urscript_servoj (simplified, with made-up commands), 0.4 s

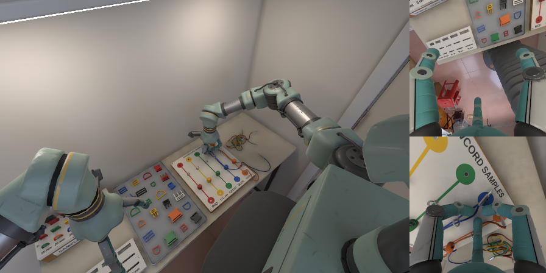R joints 84 48 -111 84 -113 75 -83, 523 -343 786, 0 0 -100, 17 -99 0, 16, tips 0 -16 133, 14 8 133, -14 8 132. L joints 111 42 -93 120 -108 111 -48, 405 171 1070, 0 0 -100, 0 -100 0, 142, tips 0 82 147, 71 -41 147, -71 -41 147. Torso joints 366. Base. Camera 159 149 1537, 43 -54 -73, -78 -62 -1
right: servoj([1.4586, 0.8384, -1.9423, 1.4640, -1.9658, 1.3047, -1.4565])
right: rq_move(225)
right: set_thumb([0.000, -0.016, 0.133])
right: set_index([0.014, 0.008, 0.133])
right: set_middle([-0.014, 0.008, 0.132])
left: servoj([1.9346, 0.7276, -1.6300, 2.0939, -1.8801, 1.9451, -0.8416])
left: rq_move(0)
left: set_thumb([0.000, 0.082, 0.147])
left: set_index([0.071, -0.041, 0.147])
left: set_middle([-0.071, -0.041, 0.147])
set_torso([0.366])
set_base([0.000, 0.000, 0.0000])

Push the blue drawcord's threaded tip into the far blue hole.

right: servoj([1.4392, 0.8214, -1.9506, 1.4341, -1.9604, 1.2720, -1.5748])
set_base([0.000, 0.000, 0.0001])
